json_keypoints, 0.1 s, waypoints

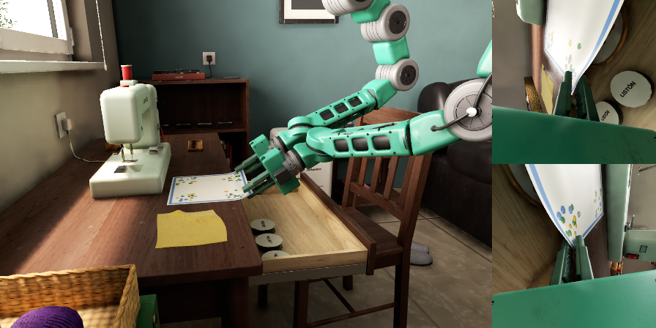R 344 -209 108, 86 0 -51, 51 0 86, 8. L 344 -34 108, 86 0 -51, -51 0 -86, 10. Base. Camera 451 789 436, -13 -95 -28, -99 14 -2
{"right": {"points": [240.6, -208.8, 169.7, 336.3, -208.7, 96.0, 350.9, -208.7, 120.4]}, "left": {"points": [240.6, -33.6, 169.7, 336.1, -33.6, 95.4, 351.3, -33.6, 121.0]}, "base": [0.0, 0.0, 0.000]}

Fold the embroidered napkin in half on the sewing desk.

{"right": {"points": [240.7, -208.6, 170.1, 338.2, -208.6, 99.5, 348.5, -208.6, 116.6]}, "left": {"points": [240.9, -33.8, 170.5, 338.6, -33.7, 100.1, 348.9, -33.9, 117.2]}, "base": [-0.1, -0.1, 0.000]}
